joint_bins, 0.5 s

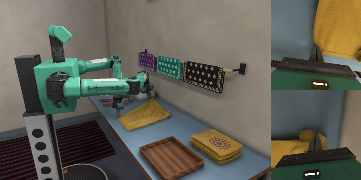R joints 84 -5 -91 63 -110 75 -38, 690 158 108, 30 9 -95, 90 30 31, 4. L joints 93 25 -119 122 78 -65 113, 410 73 14, -1 0 -100, 25 -97 0, 3. Torso joints 612. Base. Camera 278 -1190 637, 20 93 -31, 98 -22 -3

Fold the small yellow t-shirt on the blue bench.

115 151 151 138 150 102 98 2 141 118 131 126 150 116 128 0 125 128 128 128
